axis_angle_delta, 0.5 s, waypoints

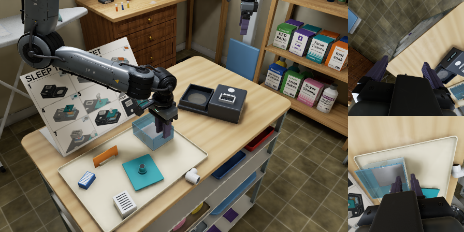R 284 -260 70, 0 0 -100, 78 -62 0, 26. L 557 318 226, 0 0 -100, 0 -100 0, 94. Base. Camera 416 -949 742, -10 75 -65, 99 15 1

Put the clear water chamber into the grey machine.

right position: 0.0 -0.1 -1.3; rotation: 0.36 -0.90 -0.26 0.1; gripper: 0.0
left position: 0.0 0.1 0.0
base: 0.0 0.0 0.0
